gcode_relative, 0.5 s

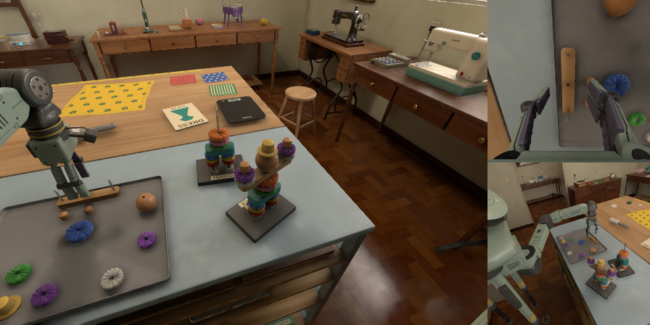R 798 125 921, 0 0 -100, -98 18 0, 66. Base. Camera 231 -41 1337, 67 -37 -64, -48 -88 0

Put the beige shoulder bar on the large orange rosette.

G91 G1 X1.7 Y1.2 Z-32.5 A0.0 B0.0 C0.0 S37.4
